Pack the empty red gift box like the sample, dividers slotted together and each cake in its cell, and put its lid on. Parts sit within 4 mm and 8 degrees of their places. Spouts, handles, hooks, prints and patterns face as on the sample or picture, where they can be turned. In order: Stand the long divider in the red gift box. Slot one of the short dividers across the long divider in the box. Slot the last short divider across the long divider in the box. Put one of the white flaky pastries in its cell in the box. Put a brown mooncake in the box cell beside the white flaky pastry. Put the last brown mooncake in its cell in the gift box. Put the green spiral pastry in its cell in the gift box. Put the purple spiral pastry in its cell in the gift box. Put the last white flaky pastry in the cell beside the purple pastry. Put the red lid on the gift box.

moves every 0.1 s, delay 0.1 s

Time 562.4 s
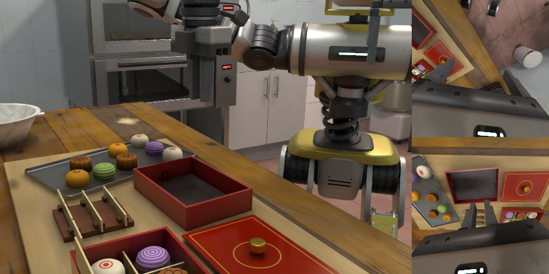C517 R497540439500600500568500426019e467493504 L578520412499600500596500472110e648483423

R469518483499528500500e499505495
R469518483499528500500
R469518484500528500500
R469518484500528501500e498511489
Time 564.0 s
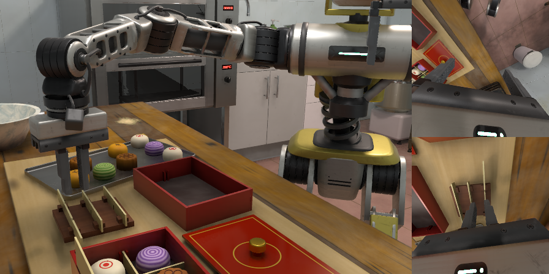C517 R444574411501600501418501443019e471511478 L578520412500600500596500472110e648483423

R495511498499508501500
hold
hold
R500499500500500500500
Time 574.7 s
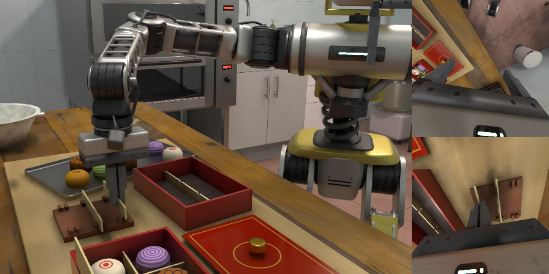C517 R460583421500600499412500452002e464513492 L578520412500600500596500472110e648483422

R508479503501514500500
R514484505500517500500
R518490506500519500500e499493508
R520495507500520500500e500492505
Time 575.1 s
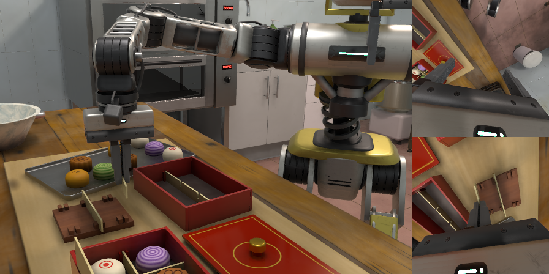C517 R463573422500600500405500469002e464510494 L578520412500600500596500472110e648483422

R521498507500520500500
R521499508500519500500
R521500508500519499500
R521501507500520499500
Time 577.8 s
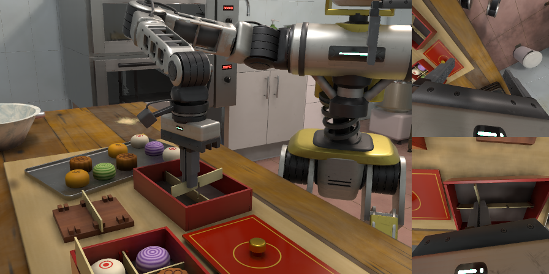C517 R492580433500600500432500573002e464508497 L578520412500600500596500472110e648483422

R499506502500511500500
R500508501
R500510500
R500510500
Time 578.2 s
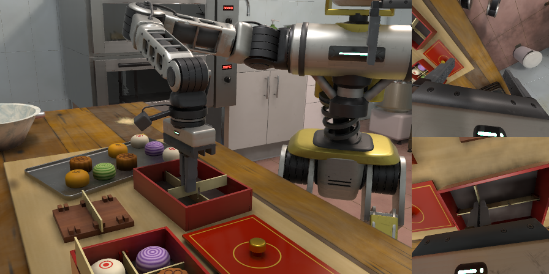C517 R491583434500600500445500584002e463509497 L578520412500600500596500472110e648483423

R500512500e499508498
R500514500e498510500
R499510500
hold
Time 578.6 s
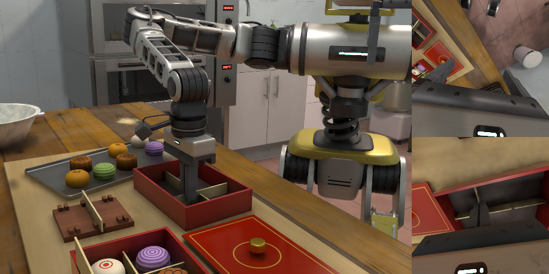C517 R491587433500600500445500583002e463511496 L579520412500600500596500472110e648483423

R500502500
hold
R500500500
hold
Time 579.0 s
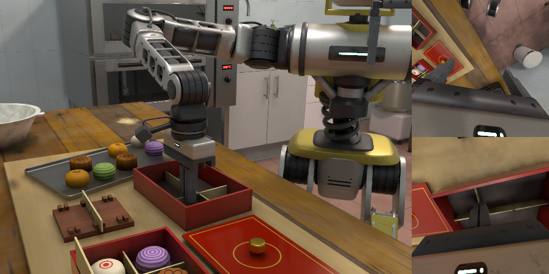C517 R491588433500600500445500584002e463512496 L579520412500600500596500472110e648483423

hold
hold
R500500500500500500516
hold
hold
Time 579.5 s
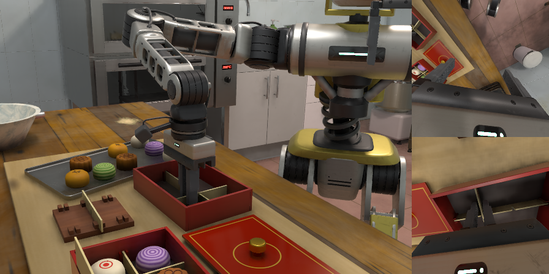C517 R491588433500600500445500583013e463512496 L578520412500600500596500472110e648483423

hold
hold
R500490500
R499478500
R498469499500496500500
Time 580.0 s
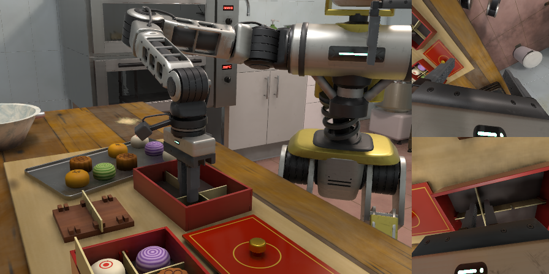C517 R491585433500600500445500583018e463512497 L578520412500600500596500472110e648483423

R495467498500490500500
R487474494500482500500
R478484490500476500500
R472492488500472500500
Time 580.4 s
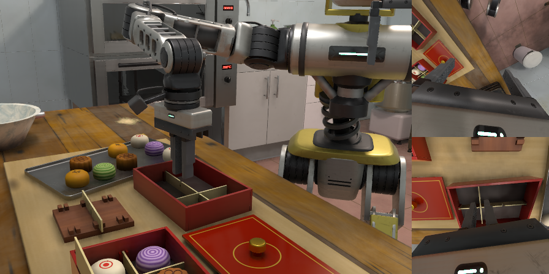C517 R487573432500600500430500572018e463509499 L579520412500600500596500472110e648483423

R470498487500471500500
R470500487500471500500e502498494
R470501487500472500500e502500493
R470500487500472501500e502502492
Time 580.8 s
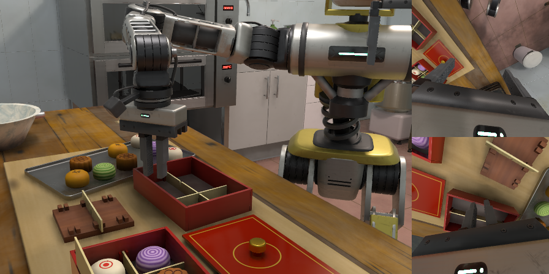C517 R475572426501600500407501537018e463509497 L578520412500600500596500472110e648483423

R470501487500471501500e503501490
R470500487500471500500e503503488
R470501487500471500500e504503487
R470505487499471500500
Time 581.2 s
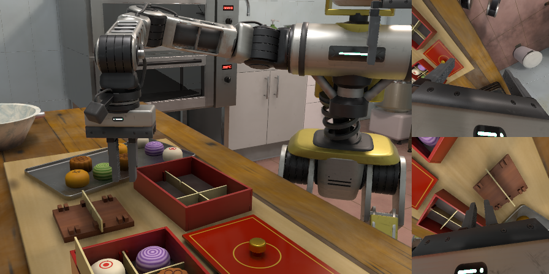C517 R462572421501600501400501497018e464510493 L578520412499600499596500472110e648483423

R472509488499471501500
R478513491500475501500
R487515494500480500500
R494511497500488500500
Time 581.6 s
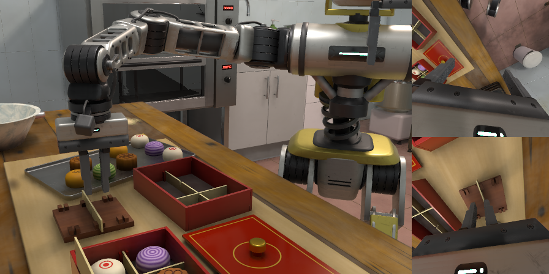C517 R451577416500600501409500459018e466512487 L578520412500600500596500472110e648483423

R498504499
R500500500499499501500
hold
R500500500500500500500
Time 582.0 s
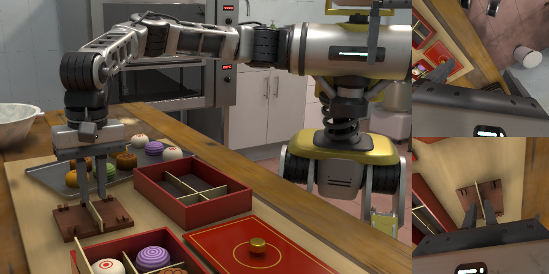C517 R451579416500600500412500452018e466514486 L578520412500600500596500472110e648483423

hold
hold
hold
R500509500
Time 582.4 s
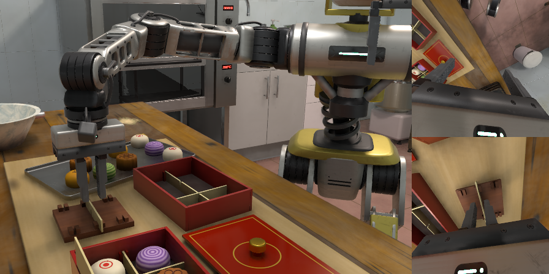C517 R451579416500600500412500452018e466514486 L578520412500600500596500472110e648483423

R500518499
R500520499
R500516499
R500509500
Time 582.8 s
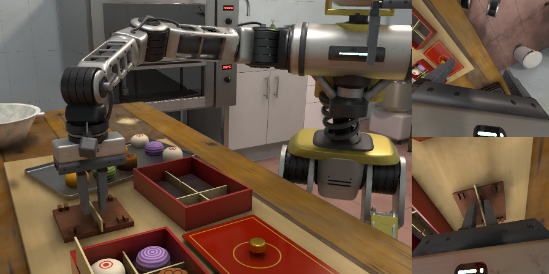C517 R451584415500600500412500453018e467516485 L578520412500600500596500472110e648483423

hold
hold
R500500500500499500482
hold
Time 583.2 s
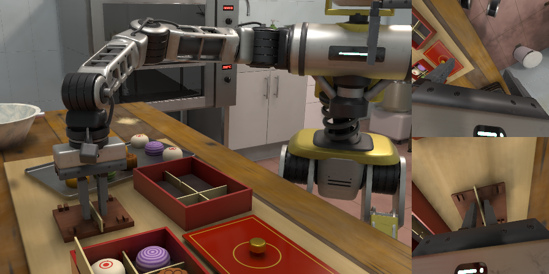C517 R451587415500600500412500452018e467517484 L578520412500600500596500472110e648483423

hold
hold
hold
hold
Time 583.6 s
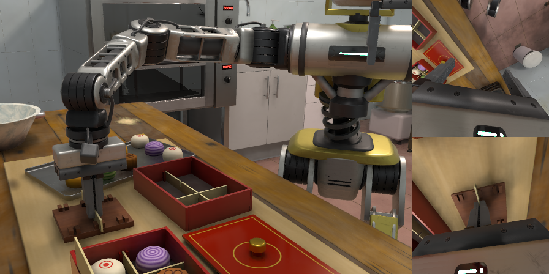C517 R451587415500600500412500452002e467517484 L578520412500600500596500472110e648483423

R500488500
R500477501500501500500
R501470502500505500500
R503472504500509500500
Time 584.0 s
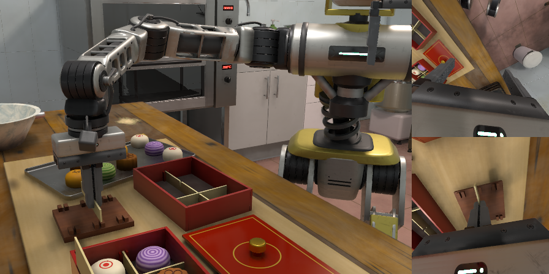C517 R451580416500600500412500453002e466516485 L578520412500600500596500472110e648483423

R509478508500514500500
R515485514500518500500
R519492518500520500500
R520497520500520499500e494494521
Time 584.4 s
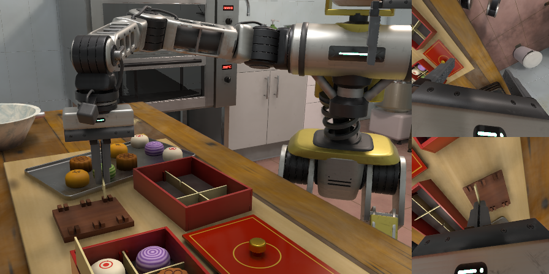C517 R455572420500600500404499474002e465512490 L578520412500600500596500472110e648483423

R520499520500520499500e495495519
R520499519500520499500e495499519
R521500519501520500500
R521500520501520500500
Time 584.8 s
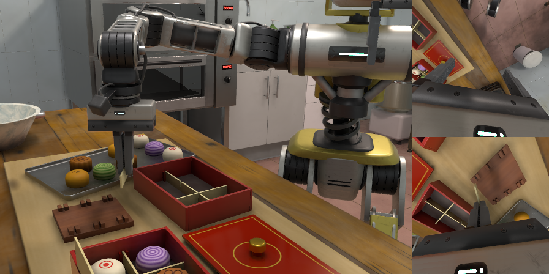C517 R464571428500600499400500502002e462510500 L578520412500600500596500471110e648483423

R520501520500520500500
R520500520500520499500
R520501519500520499500
R520501519500520500500
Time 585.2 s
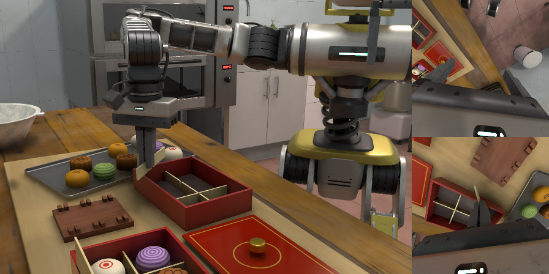C517 R472571436500600500404500528002e461511507 L578520412500600500596500472110e648483423

R520503519501520500500
R519505518501519500500
R515509515500517499500
R511512510500514499500
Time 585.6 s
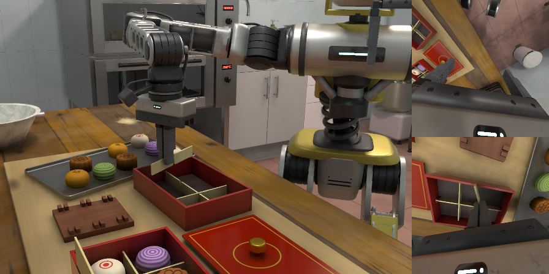C517 R481573444500600500418500557002e460513513 L578520412500600500596500472110e648483423

R506509505500508500500
R502503501500503500500
hold
hold
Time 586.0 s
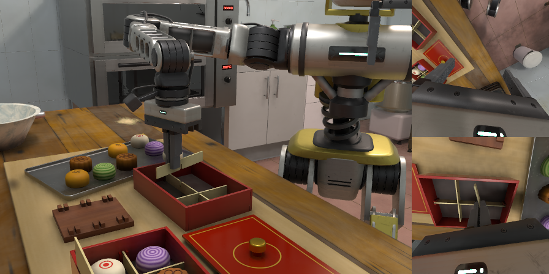C517 R483576446500600500424500565002e460515515 L578520412500600500596500472110e648483423

hold
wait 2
R499502499
R498505498
R498508499
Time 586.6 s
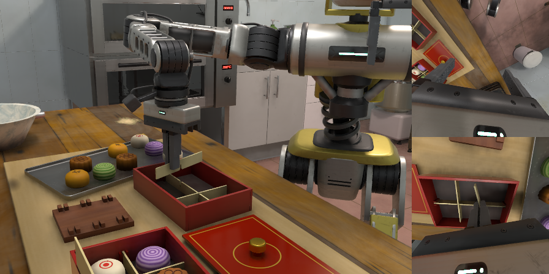C517 R483576446500600500424501565002e460515515 L578520412500600500596500472110e648483423

R499509500500502500500
R499508501500508500500
R498507502500515500500
R497506503500518500500
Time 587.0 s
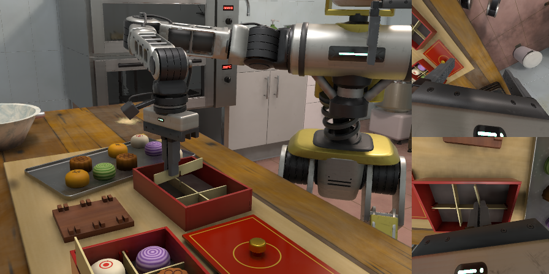C517 R482580446500600500429500570002e460515514 L578520412500600500596500472110e648483423

R497506503500518500500e500500503
R498506502500511501500e500499501
R500508500e500500498
R500510500500500500500e500501498
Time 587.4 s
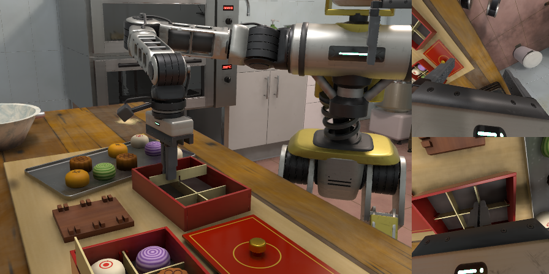C517 R481583447500600500445500583002e460516515 L578520412500600500596500472110e648483423

R500511500
R500512500
R500514500
R500511500
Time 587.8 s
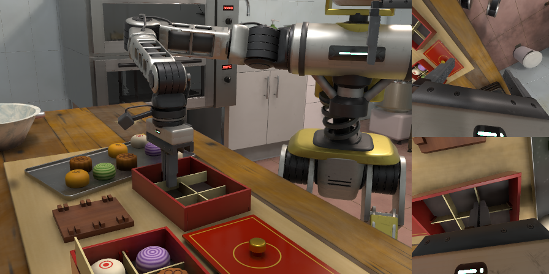C517 R481586447500600500445500583002e459516515 L579520412499600499596500471110e648483422

hold
hold
hold
R500500500
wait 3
R500500500500500500516
hold
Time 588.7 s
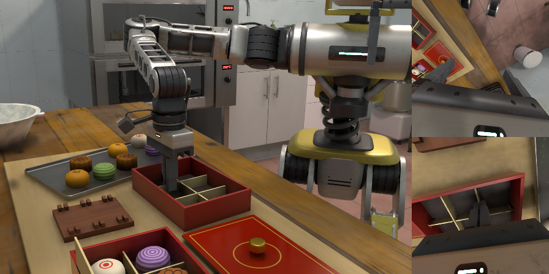C517 R481588447500600500445500583002e459517514 L578520412500600500596500472110e648483423

hold
hold
R500496500
R500485500
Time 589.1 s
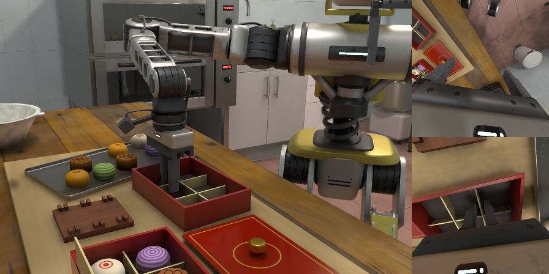C517 R481588447500600500445500583018e459517514 L578520412500600500596500472110e648483422

R500473503500499500500
R500464509500494500500
R499465520500489500540
R498478537500483500500
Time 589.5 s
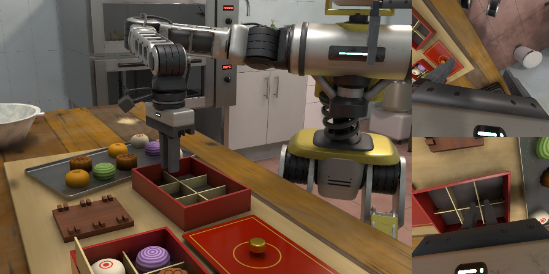C517 R481576450500600499440500580018e460516518 L578520412500600500596500472110e648483422

R498492551501479500500
R497499556501477500500
R497500556501477500500e519537555
R498501557501477500500e526537555
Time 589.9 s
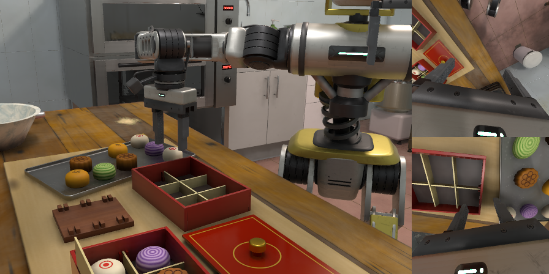C517 R480572471500600500419500559058e462525537 L578520412500600500596500471110e648483422

R498504555501477500500e532528555
R497510552501478500500e536510554
R498515542501481500500e534496545
R499517526501487501500e523488528
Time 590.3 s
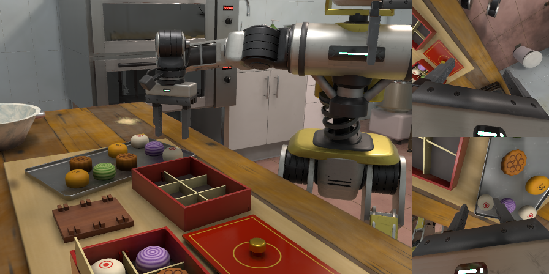C517 R479575493500600500405500530058e475536561 L578520412500600500596500472110e648483422

R499514511501492501500e511489514
R499508503500496500500e504495504
Re501499500
R500501500
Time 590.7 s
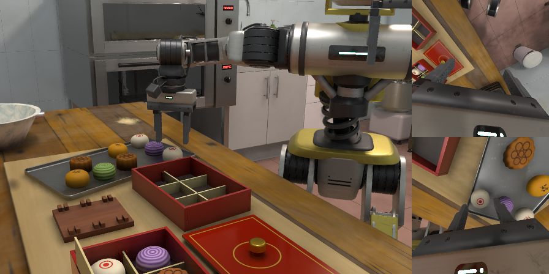C517 R479579497500600500402499519058e482533569 L578520412500600500596500471110e648482422

hold
hold
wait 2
R500509500501500500500
R500518500
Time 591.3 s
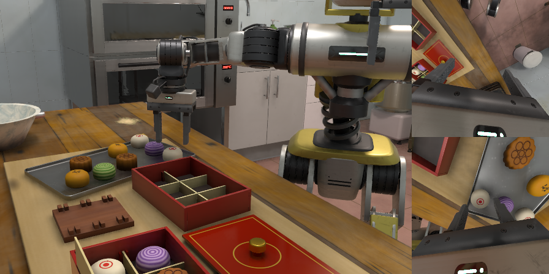C517 R479580497500600500402500520058e482533569 L578520412500600500596500472110e648483423

R500519501
R501515501
R501508500
R500503500
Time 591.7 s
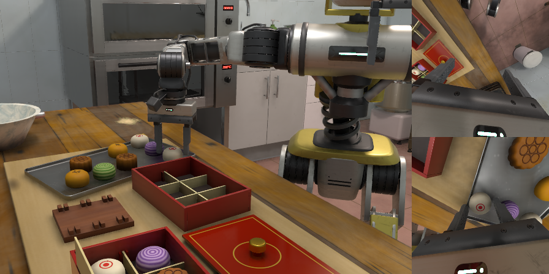C517 R479587498500600501402500520058e482532569 L578520412500600500596500472110e648483423

hold
R500500500500500500484
hold
hold
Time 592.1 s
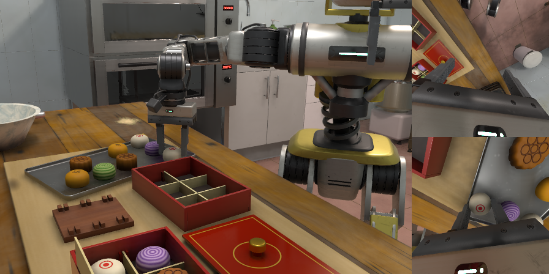C517 R479587498500600501402500520047e482532569 L578520412500600500596500472110e648483423

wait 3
R500500500500500500496
R500500500500500500509
hold
R500500500500500500490
R500500500500500500509
hold
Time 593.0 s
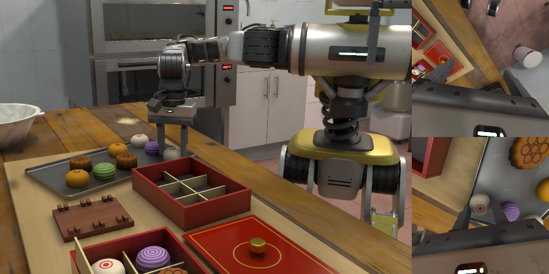C517 R479587498500600501402500520044e482532569 L578520412500600500596500472110e648483423

hold
hold
hold
R500489500
R500477499
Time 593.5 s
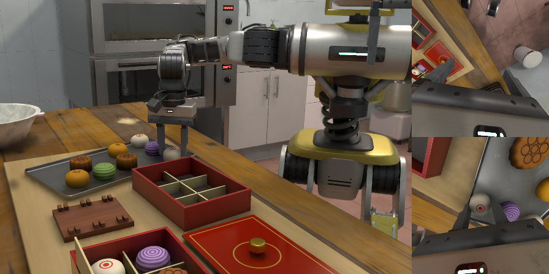C517 R479587498500600501402500520045e482532569 L578520412500600500596500472110e648483423

R502469496e495505495
R504467490e487498487
R510475476e474486472
R517486462
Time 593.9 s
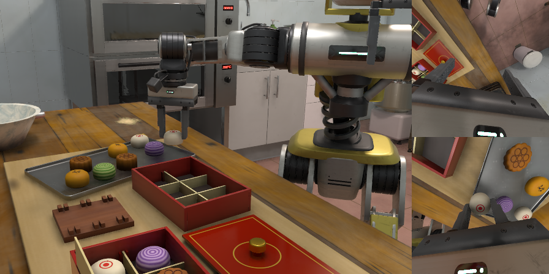C517 R480576496499600500402499520045e479532567 L578520412500600499596500471110e648482422

R520494453500500499500
R521498452
R521500452
R521500452
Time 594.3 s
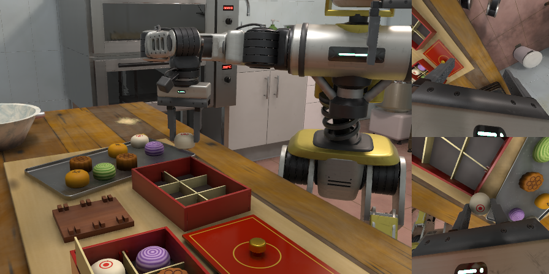C517 R489572475500600501402500520045e465525545 L578520412500600499596500472110e648483423

R521500452499500500500
R521500452e494489440
R521500452e499487442
R521500452
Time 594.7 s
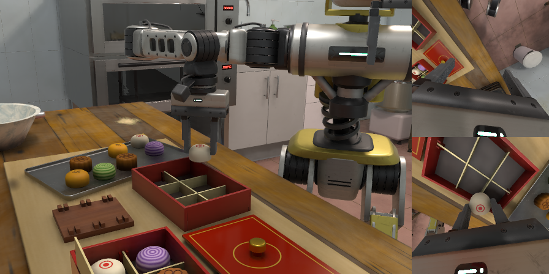C517 R498572455500600501402500520045e459521519 L578520412500600499596500471110e648483423

R520502454
R518504459
R513507471
R507508482
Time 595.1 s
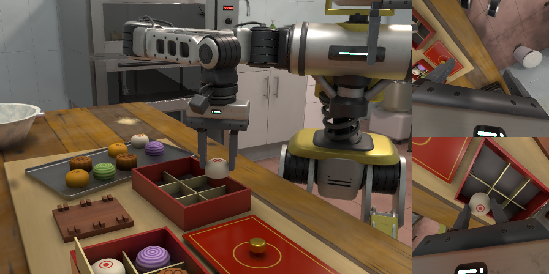C517 R506573436500600501402500520045e462517496 L578520412500600500596500472110e648483422

R503506492
hold
hold
hold
hold
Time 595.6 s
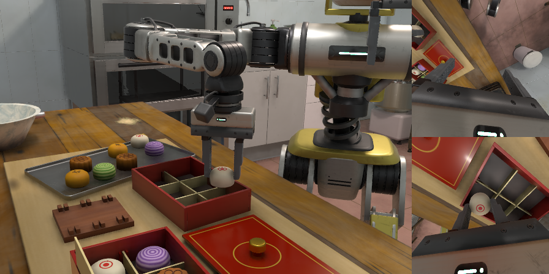C517 R507575433500600500402500520045e464518491 L578520412500600500596500472110e648483422

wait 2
R500509501
R501518501
R500523501499500500500
R500522500
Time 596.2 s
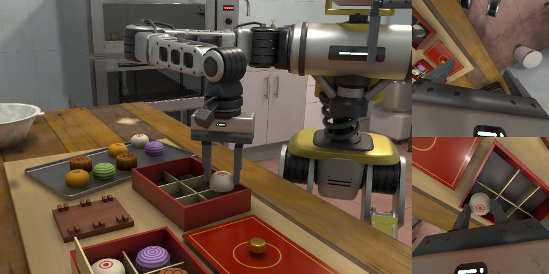C517 R507578434500600501402500520045e464520491 L578520412500600500596500472110e648483422

R500517500
R500511500
R501505500
R500503500500500500510
